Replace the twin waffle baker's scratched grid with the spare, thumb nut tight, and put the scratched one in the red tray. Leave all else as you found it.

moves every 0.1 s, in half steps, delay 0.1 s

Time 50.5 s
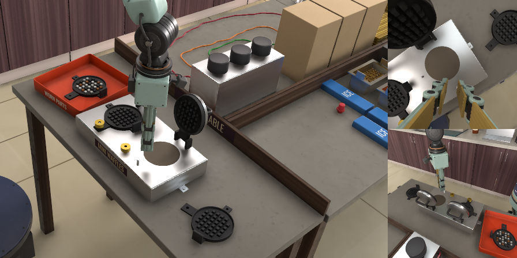C539 R494742529499600502497502400024e439555545

R561502408495524498500
R559502409497524497500
R561504406497524497500
R561504408497524497500
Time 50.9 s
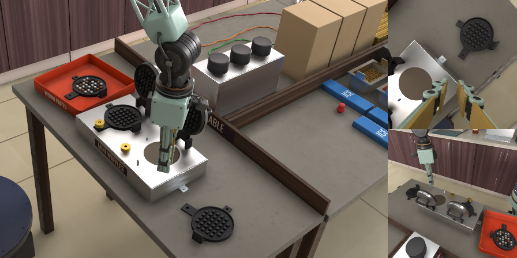C539 R506742509499600501478501402024e442563534

R561502408497524497500
R561506408497526497500
R560520411497526497500
R557538418495524498500
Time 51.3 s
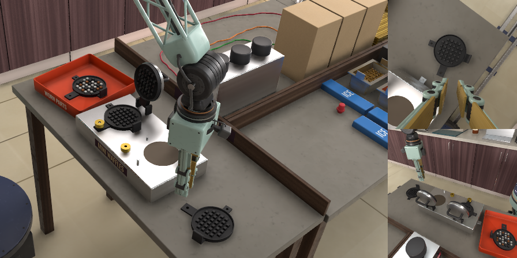C539 R520742489499600502460501408024e447573523

R542562437495522498500
R527580460497522497500
R514572480496516495500
R506552493496510495500
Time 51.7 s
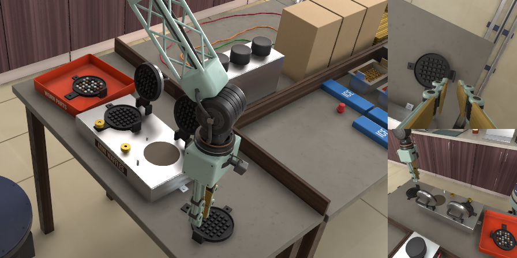C539 R529754475498600502445500417024e454589514

R501524502
R500510500497502497500
hold
hold
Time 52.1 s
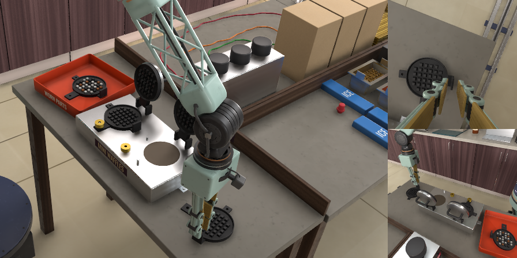C539 R530761474499600500441500419024e456593513

R501516502
R501530502
R500538500
R498530501
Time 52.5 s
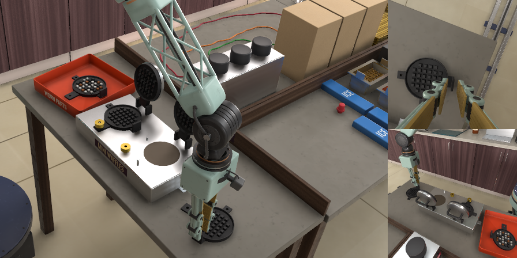C539 R530764474500600500441500419024e457595512

R500516500
R500504500
hold
R500500500500500500476
